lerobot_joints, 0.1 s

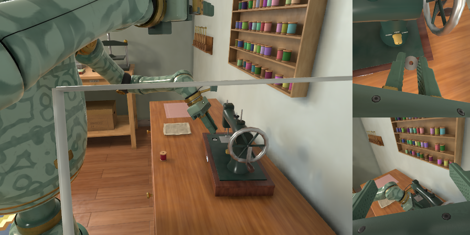R joints 90 24 -73 111 -114 25 11, 414 136 631, 18 98 -7, 98 -17 5, 110. L joints -3 49 4 111 -157 77 -11, 453 417 233, 58 -6 -81, -8 -100 2, 19. Torso joints 442. Camera 568 -385 619, -29 88 -39, 95 31 -1
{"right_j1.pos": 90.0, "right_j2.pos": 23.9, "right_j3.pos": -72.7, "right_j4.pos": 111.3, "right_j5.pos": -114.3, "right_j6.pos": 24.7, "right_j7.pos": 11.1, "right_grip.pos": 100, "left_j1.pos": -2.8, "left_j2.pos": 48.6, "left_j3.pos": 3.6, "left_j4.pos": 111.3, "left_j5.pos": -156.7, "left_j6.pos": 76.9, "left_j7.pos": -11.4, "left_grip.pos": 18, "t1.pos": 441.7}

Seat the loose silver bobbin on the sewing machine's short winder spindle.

{"right_j1.pos": 90.1, "right_j2.pos": 23.9, "right_j3.pos": -72.7, "right_j4.pos": 111.3, "right_j5.pos": -114.3, "right_j6.pos": 24.7, "right_j7.pos": 11.1, "right_grip.pos": 100, "left_j1.pos": -2.9, "left_j2.pos": 53.0, "left_j3.pos": 8.6, "left_j4.pos": 109.5, "left_j5.pos": -154.2, "left_j6.pos": 79.2, "left_j7.pos": -9.3, "left_grip.pos": 0, "t1.pos": 441.3}
